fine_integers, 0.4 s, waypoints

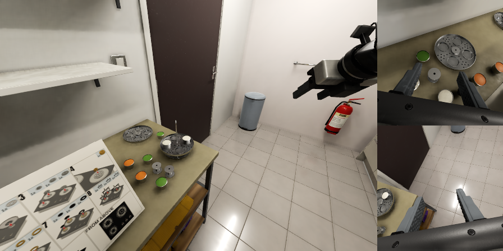R 470 -417 406, 69 -18 -71, -26 -97 0, 57. L 390 593 179, 78 4 -63, 5 -100 0, 64. Base. Camera 130 -13 543, 84 -12 -53, -14 -99 0
46955,-41652,40572,27896,-3649,11602,5709,39043,59327,17881,-28102,-694,-13445,6353,0,0,0

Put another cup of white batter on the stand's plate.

46888,-41638,40589,27891,-3649,11604,5710,38323,56855,11233,-28713,3598,-14880,6353,-2,2,1
